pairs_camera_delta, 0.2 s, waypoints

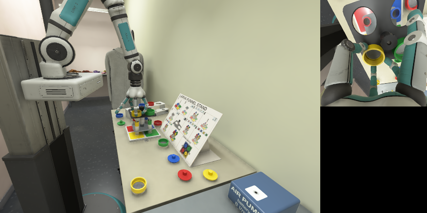R -138 28 863, -2 95 32, 66 26 -71, 59, tips 0 -36 147, 102 -33 138, 22 30 147, -23 31 147, -107 -35 135. Base. Camera 473, 2 -95 -32

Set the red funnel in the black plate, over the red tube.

position x=+1 y=-17 z=-5 rotation rx=-0.1 ry=-0.5 rz=-0.1 grip=+3 thumb thumb_x=+0 thumb_y=-2 thumb_z=+0 index index_x=+3 index_y=-1 index_z=-2 middle middle_x=+1 middle_y=+1 middle_z=+0 ring ring_x=+0 ring_y=+0 ring_z=-1 little little_x=-2 little_y=-1 little_z=-1 | base forward=+0 left=+0 turn_left=+0.0
